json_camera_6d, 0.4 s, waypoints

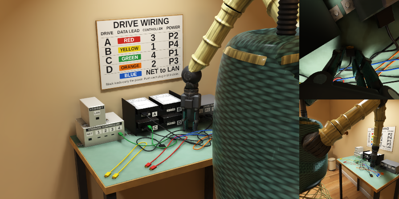R 181 119 1589, 0 97 22, 94 7 -33, 30. Base. Camera 619, -3 -95 -30
{"arm": {"position": [0.181, 0.119, 1.589], "rotation": [0.336, -0.213, 0.917, 0.942, 0.072, -0.329], "gripper": 0.030}, "base": [0.000, 0.000, 0.000]}

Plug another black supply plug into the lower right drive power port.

{"arm": {"position": [0.181, 0.119, 1.587], "rotation": [0.250, -0.226, 0.942, 0.968, 0.049, -0.245], "gripper": 0.045}, "base": [0.000, 0.000, 0.000]}
